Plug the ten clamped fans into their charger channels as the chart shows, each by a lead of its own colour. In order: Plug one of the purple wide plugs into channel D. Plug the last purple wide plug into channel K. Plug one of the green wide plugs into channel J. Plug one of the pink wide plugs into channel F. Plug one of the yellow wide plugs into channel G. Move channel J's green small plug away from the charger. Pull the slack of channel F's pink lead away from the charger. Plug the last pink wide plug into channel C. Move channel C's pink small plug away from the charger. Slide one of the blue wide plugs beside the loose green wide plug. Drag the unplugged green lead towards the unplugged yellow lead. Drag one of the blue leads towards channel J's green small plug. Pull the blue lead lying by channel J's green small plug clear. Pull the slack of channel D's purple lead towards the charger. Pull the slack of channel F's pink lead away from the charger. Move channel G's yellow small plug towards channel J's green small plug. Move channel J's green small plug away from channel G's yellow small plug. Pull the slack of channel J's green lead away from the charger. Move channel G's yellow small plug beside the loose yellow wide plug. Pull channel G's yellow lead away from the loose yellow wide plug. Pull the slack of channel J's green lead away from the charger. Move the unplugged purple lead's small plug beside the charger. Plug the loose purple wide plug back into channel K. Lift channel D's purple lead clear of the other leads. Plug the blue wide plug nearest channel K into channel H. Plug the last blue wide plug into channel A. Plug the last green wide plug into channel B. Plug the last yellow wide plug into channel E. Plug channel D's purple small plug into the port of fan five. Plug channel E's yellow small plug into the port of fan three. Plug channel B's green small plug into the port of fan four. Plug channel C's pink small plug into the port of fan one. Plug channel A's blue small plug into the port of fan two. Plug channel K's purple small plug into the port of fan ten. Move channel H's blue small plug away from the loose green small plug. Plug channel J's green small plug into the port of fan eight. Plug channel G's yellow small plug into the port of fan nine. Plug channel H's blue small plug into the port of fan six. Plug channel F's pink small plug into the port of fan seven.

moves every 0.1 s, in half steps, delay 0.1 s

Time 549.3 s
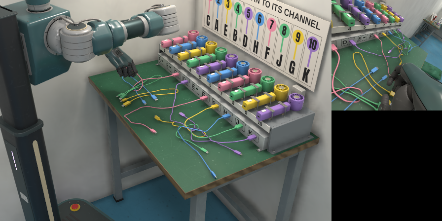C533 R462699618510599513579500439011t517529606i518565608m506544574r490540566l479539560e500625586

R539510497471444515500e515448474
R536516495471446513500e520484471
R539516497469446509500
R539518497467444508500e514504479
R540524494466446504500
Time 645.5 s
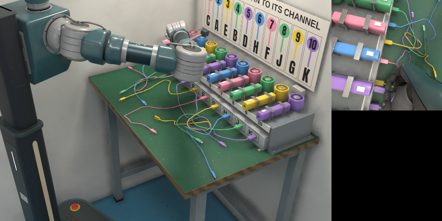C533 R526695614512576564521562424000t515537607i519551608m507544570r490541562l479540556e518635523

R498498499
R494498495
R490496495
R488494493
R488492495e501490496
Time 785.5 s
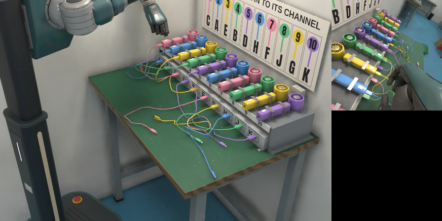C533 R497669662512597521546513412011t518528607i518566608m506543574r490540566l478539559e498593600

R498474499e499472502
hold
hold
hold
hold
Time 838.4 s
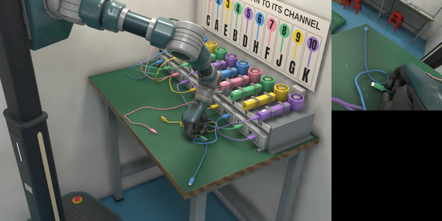C533 R532723546518598487422506438004t517533606i518561607m506543574r490540566l479539559e515617523

R501504498500498500500
Ri499503503
hold
Rt501502501i500499502
Rt500504501i500496501
Rt500504500i500495500
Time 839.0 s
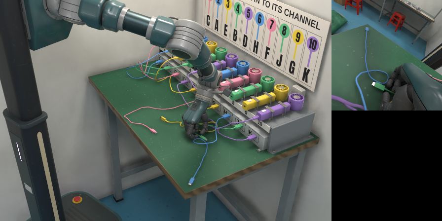C533 R532723546517598487422505437004t517534606i518561608m506543574r490540566l479539559e515617524

Ri501495500
Ri500496501
R498504501t500501500i500496501
Rt501501499i501497499
Rt502510494i502490494m500500497r500500497l500501498
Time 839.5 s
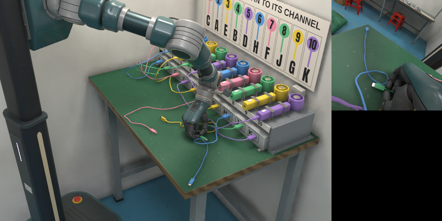C533 R532723545517598487422505437000t517537606i519555608m506543574r490540566l479539559e515617523

Rt503518489i504484489l501500497
Rt502518489i503484490m500500497r500500497l501500497
Rm500500497r500500497l501501498
Rt503518488i504483489m500500497r500500497l501500498
Rt503519488m500500497r500500497l500500498
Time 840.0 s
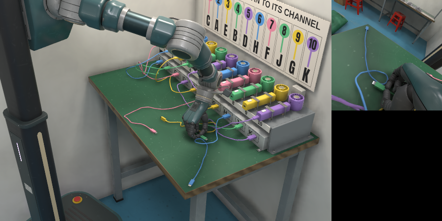C533 R532724545517598487422505437000t518539605i519553606m506543570r490540562l479540556e515617523

R498494501m500500497r500500497l500500498
R496486501i504483488m500500497l500500498
R495474504t503518488i504484489m500500497r500501497l500501498
R491466505499498498500t502514491i503487492m500500497l500501498
R490454507499486498500t501510495i502491495m500500497r500501498l500501498
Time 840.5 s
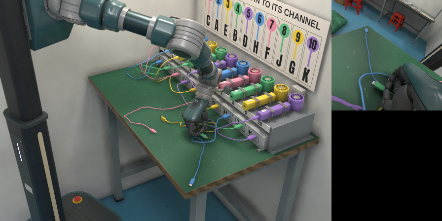C533 R532720546518598487423506437000t518539606i519553607m506543565r490540558l479540552e515615522

R488444508498472501500t501509495m500501498r499501499l500501499
R491438511499458502500
R495440510499450502500t501511494i502490494m500501500r499502499l500501500
R501450510499442502500t502513492i503488493
R505458509499436502500t502515491i503486491
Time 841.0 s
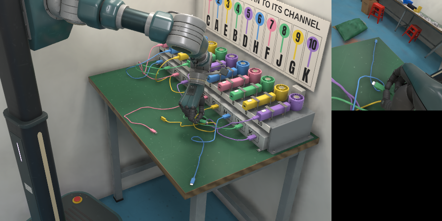C533 R530706548520598492446504416000t518539607i519552608m506545562r490542556l478542551e514609516

R507464510497434503500t502517489i503485489
R509466510497434503500t502515491i503486491
R511468509496434501500i503487491
R516468510496434501500t501510494i502491494m500501499r500501499l500500499
R521474513497434503500m500501500
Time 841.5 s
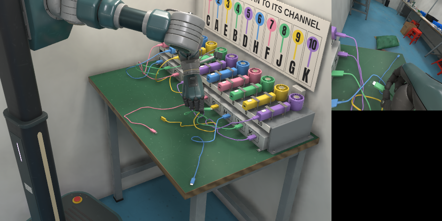C533 R533698551519598501497502400000t518539607i519552608m506545563r490543556l478542551e513606511

R528480517497434503500
R533484519496436501500l501500501e493488483
R533486519496440501500t502513493i503489493r500500501
R521490513496460501500t502515491i503487491
Rt501513493i502489493
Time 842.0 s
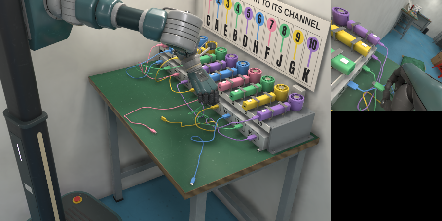C533 R541693556513599507555499416000t518539607i519552608m506546562r490543556l478542551e510603506

Rt501512493r500500499
Rt501510494i502490494
hold
hold
hold
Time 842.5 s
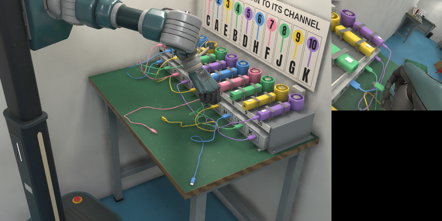C533 R542693556513599507557499418000t517539607i519552608m506546562r490543556l478542551e510603505

R496500499
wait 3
R514500506495498504500
R531502512489496505500
R538502516487496506500
R536500514487496506500
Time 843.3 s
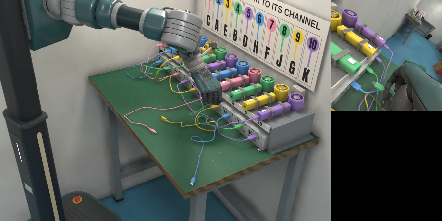C533 R543693556511599505558498418000t517539607i519552608m506546562r490543555l478542551e511603508

R529498512491498505500
R520498511
R511498507
hold
hold
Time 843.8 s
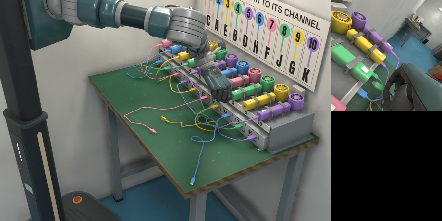C533 R552694560507600498560494420000t517539607i519552608m506546562r490543555l478542551e514603514

hold
R502500501502500501500
R509500502505500503500
R509498503505500503500
R506498505
R503498503
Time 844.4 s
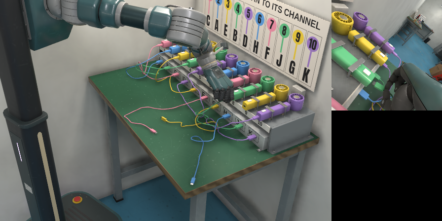C533 R553694560506600500560497420000t517539607i519552608m506546562r490543555l478542551e514603514

R501498504
R501498502
R501498502
Rt502513492i503488492
Rt502515491i503486491
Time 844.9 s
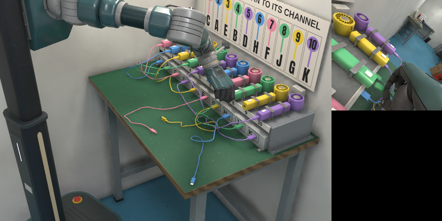C533 R554694561505600500560497420000t517539607i519552608m506546562r490543555l478542551e514603514

R501498502t503517489i504485489
Rt503519487i504483487
Rt504521484i505480484
R498498501
R496498499
R495498497
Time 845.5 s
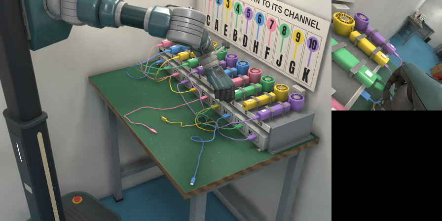C533 R554694561505600500560497420000t517539607i519552608m506546562r490543555l478542551e514603515

R493496498t503520486i504482486
R496496499t502516490i503485490m500500499l500500499
R498496501t501511493i502489493
R501498502i502490493
R501498504
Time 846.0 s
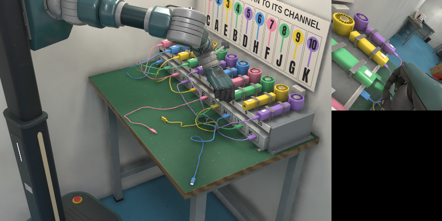C533 R554694561505600501560497420000t518539607i519552609m506546562r490543555l478542550e514603514

Rm500500501
Rt501512493i502489493l500500501
Rt502514491i503487491r500500501
Rt502516489i503485489
Rt503519487i504483487
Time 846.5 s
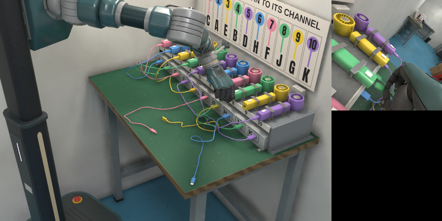C533 R554694561505600501560497420000t517539607i519552609m506546562r490543556l478542551e514603514

R498498499t503521485i504481485
R496498499i505480484
R493498498
Rt503518488i504483488r500500499
R496496499t502514491i503487491m500500499r500501499l500500499
R499498502t501511493i502490493
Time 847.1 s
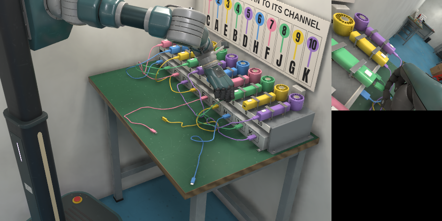C533 R554694561506600501560497420000t517539607i519552609m506546562r490543556l478542551e514603514

R501498504l501500500
Rm500500501
R501498502t502512492i502489492r500499500
Rt502514491i502487491
Rt502516489i503485489
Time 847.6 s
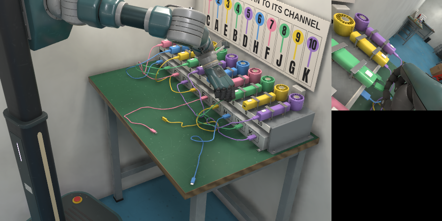C533 R554694561505600501560497420000t517539607i519552609m506546563r490543555l478542551e514603514

Rt503518488i504483488
Rt504521485i505481485
R498498499t504522484i505480484
R495498497
R494500495
R496504495t503520486i504482486
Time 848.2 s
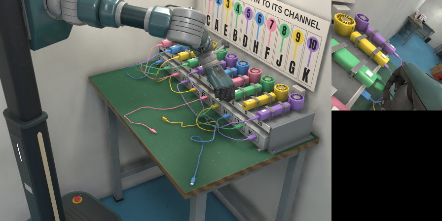C533 R554694561505600501560497420000t517539607i519552609m506546563r490543555l478542551e514603514

Rt502516490i503485490m500500499r499501499
R500502500t502511493i503489493l500500499
R501498504i502489493
R501498504l501500500
Rt502512492i503489492m500500501r500500501l500500501
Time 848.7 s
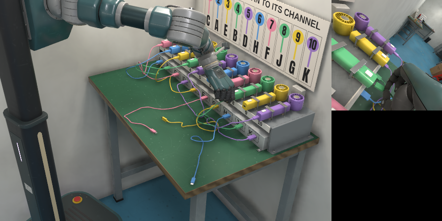C533 R554695561505600500560497420000t517539607i519552609m506546562r489544555l478542550e514604514

Rt502514491i503487491
Rt503516489i504485489
Rt503518488i504483488l501500500
Rt504521485i505481485
R498498501t504522484i505480484
R496498501
R494496500
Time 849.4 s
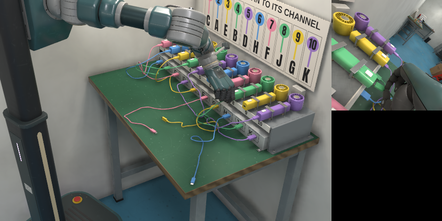C533 R554695561505600500560497420000t517539607i519552609m506546562r490544556l478542551e514604515

hold
R496496501t503520486i504482486
Rt502516489i503485489m500500499r500500499
R501498502t502511493i503489493l500500499
R501498502i502489493
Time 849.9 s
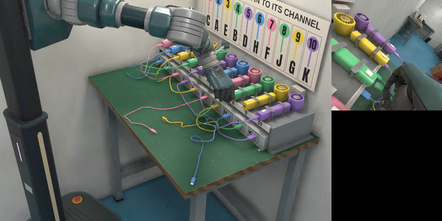C533 R554694561505600501560497420000t517539607i519552609m506546562r490544556l478542551e514604514

R501498502
Rt502513492i503488492m500500501l501500501
R501498502t502515490i503486490r500500501
Rt503517488i504484488
Rt503520486i504482486
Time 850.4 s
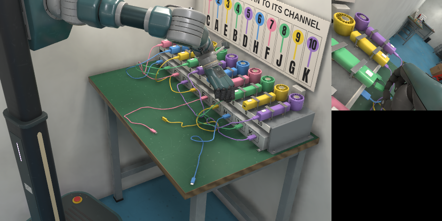C533 R554694561505600500560497420000t517539607i519552609m507545562r490544556l478542551e514604515

R498498501t504522484i505480484
R498498499
R497500497
R496504495
Rt503520486i504482486
R499500498t502516489i503485489m500500499r500500499l500500499
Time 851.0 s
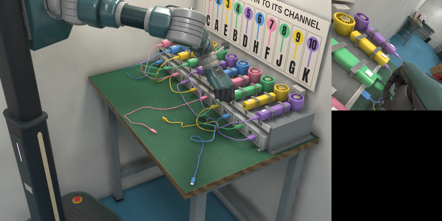C533 R554695561506600501560497420000t517539607i519552609m507546562r490544556l478542551e514604514

R501498502t502511493i503489493
R501498504i502489493
Rt502512492i503489492
Rt502514491i503487491m500500501l500500501
Rt503516489i504485489
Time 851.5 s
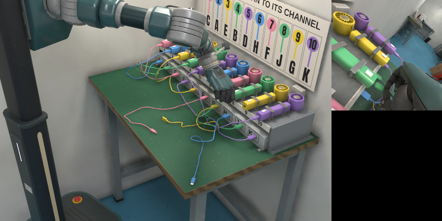C533 R554695561505600500560497420000t517539607i519552609m507545562r490543555l478542550e514604515

Rt503518488i504483488
Rt504521485i505481485l501500500
R498498501t504522484i505480484
R496498499
R494492500
R492488502t503520486i504482486
Rt502516489i503485489m500500499
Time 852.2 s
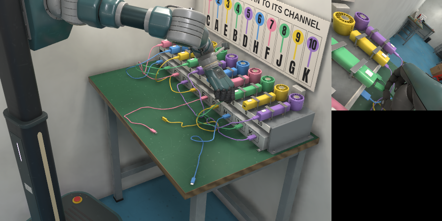C533 R554695561506600501560497420000t517539607i519552609m507545562r490543555l478542551e514604514

R499496502t502511493i503489493
Ri502489493
R503498503
Rm500500501
Rt502513491i503488491
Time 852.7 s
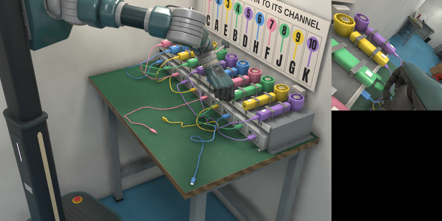C533 R554694561505600500560497420000t517539607i519552609m507545561r490543555l478542551e514604514

Rt502515490i503486490
Rt503517488i504484488
Rt503520486i504482486
Rt504522484i505480484
R501498502
R501498504500504500500
R501498504501510498500
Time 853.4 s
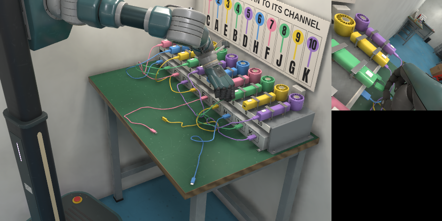C533 R554694561505600500560497420000t517539607i519552609m507545562r490543555l478542551e514604515

R500498506501512498500
R500498506503512497500
R500498506503512497500
R502498506503512497500
R502498506501508498500
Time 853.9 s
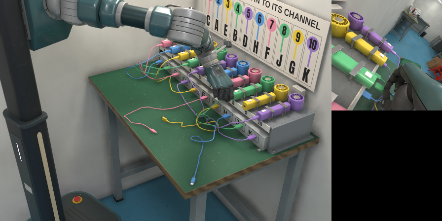C533 R554694562507600501551498414000t517539607i519552609m507545562r490543555l478542551e515604516

hold
hold
hold
R506498505501500498500
R506498505503500495500
R507498504503500495500
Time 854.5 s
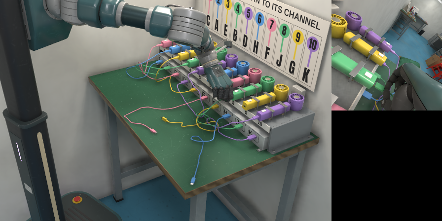C533 R554694562508600502549497413000t517539607i519552609m507545562r490543555l478542551e515604517

R507496504503500495500
R508496506503500495500
R506496506503500495500
hold
hold
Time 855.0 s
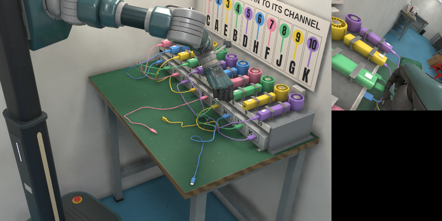C533 R554694562511599503549497413000t517540607i519552609m507545562r490543555l478542551e515604517

R509496508505500494500
R509496508505500490500
R509496510505500490500e500496500
R510496512505500490500e500496500
R510494512507500489500e499498498
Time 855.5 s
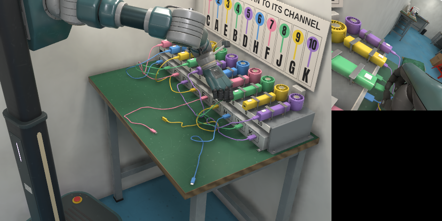C533 R555694562515599505549497413000t517540607i519552609m507545562r490543555l478542551e515604516

R507496510507500489500e498500494
R509494510505500490500e499500496
R509494510506500492500e500500500
R507494508504500493500e498498494
R504494505e498498494
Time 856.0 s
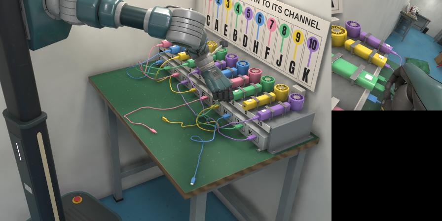C533 R555695563522597509549497413000t517540607i519553609m507545562r490543555l478542551e514604515

Re499498496
hold
hold
R501492504t504519487i505482486m500499501r500499501l500500501
R499492502t502507494i502494493m500500502r500498504l501499504
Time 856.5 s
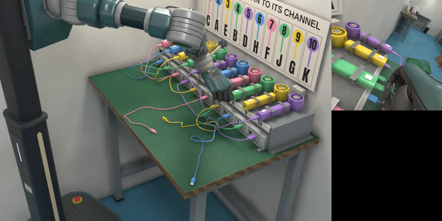C533 R555695563523597510549497413000t517540607i519553609m507545562r490543555l478542551e514604515

Rt501494499i499508497m500497507r500497508l501497507
Rt501488500i499513499m500499510r500499505l501498507
R498486501t500487501i498513500m500499509r500500503
R493478498t500490501r500500502l500500502
R483466493t500497500i499502500l500500501
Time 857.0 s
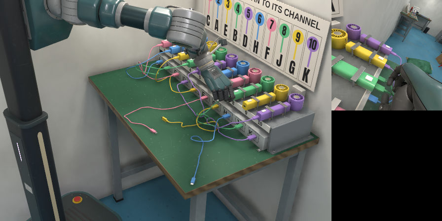C533 R556693564524597510549497413011t517528607i518566607m507543573r490541563l479539558e514604514

R478464488t500501500i500499500r500500502
R482474489r500500502
hold
hold
hold
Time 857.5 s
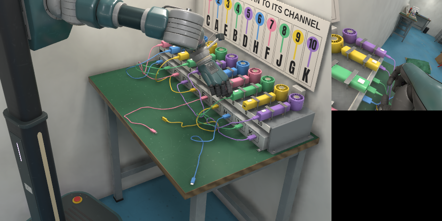C533 R553687561524596511549497413011t517528607i518566607m507543574r490541565l478539559e512602509

hold
R465492488502518499500
R434486474502538499500
R419484468502550501500
R424486471502554501500
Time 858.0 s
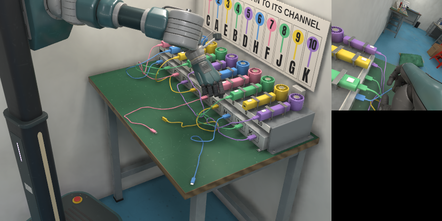C533 R545686558526596507534498406011t517528607i518566607m507543574r490541566l478539559e512602508

R435494480502560499500
R447502491500566500500
R457508496500568500500e514504531
R460508498502568499500e511502528
R460508498502568499500
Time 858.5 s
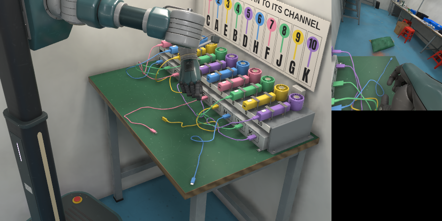C533 R531686554527596494480500402011t517528607i518566607m507543574r490541566l478539559e513603512

R460508498502568499500
R461508497500566500500
R461508497500566500500
R462508499501566498500
R461508497501568498500
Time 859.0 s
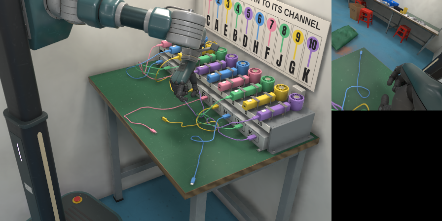C533 R521688553520596480428501430011t517528607i518566607m507543574r490541566l478539559e514605514

R463506496499568498500
R463508496500566500500
R464508498502566499500
R464508498499566498500
R471510500499566498500
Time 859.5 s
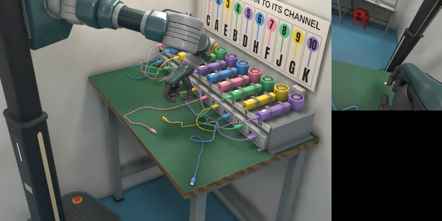C533 R512690552507596472402502483011t517528607i518566607m507543574r490541566l478539559e511605509

R478514504500566500500
R486514510502566499500
R488516514502566499500
R490516514500568500500
R490518514500568500500
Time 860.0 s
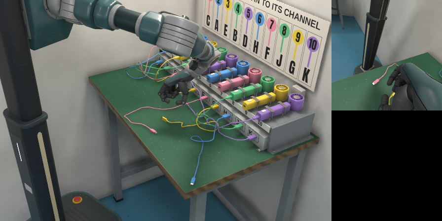C533 R507694555491595472409503540011t517528607i518566607m507543574r490541566l478539559e508604501

R491516513500566500500
R490516514500566500500
R489516512500566500500
R489518512501566498500
R489518512501566498500
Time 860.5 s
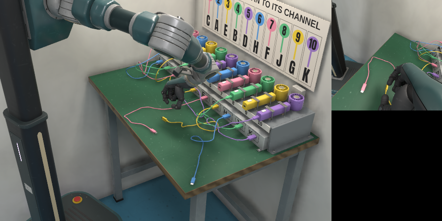C533 R505698558476595481447504585011t517528607i518566607m507543574r490541566l478539559e503602494

R490516514500566500500
R488516514500566500500e478490475
R488516514500566500500e480492477
R487516512500566500500
R489514512500564500500
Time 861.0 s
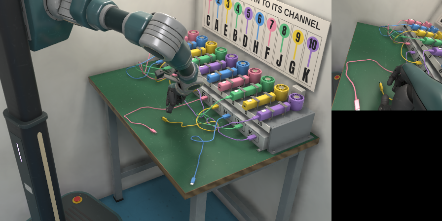C533 R503703562469595495498504600011t517528607i518566607m507543574r490541566l478539559e498599488

R490510509502544499500
R494504508501524498500
R497502505499512498500
R497502505500510500500
R495502506500510500500
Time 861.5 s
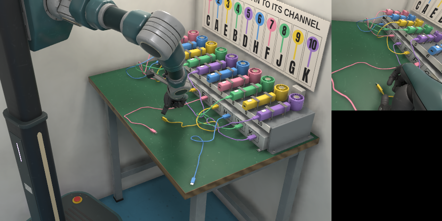C533 R501706564470595506533504594011t517528607i518566607m507543574r490541566l478539559e497597486

R495500504500510500500
R495500504500510500500
R495500506499510498500
R495502506499510498500
R494500506500510500500
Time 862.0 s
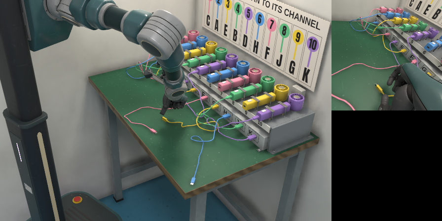C533 R501707564471595509541504591011t517528607i518566607m507543574r490541566l478539559e497597487

R494498508500510500500
R494498508500508500500
R494502508498510501500
R493512512498524501500
R492524515498542501500
